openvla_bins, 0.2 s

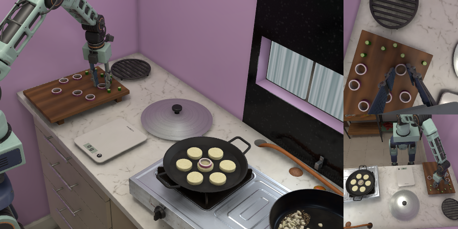R -283 -130 1974, 2 73 68, 95 19 -23, 39. Base. Camera 1101, 2 -82 -57

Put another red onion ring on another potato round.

128 128 128 128 128 128 71 128 128 128
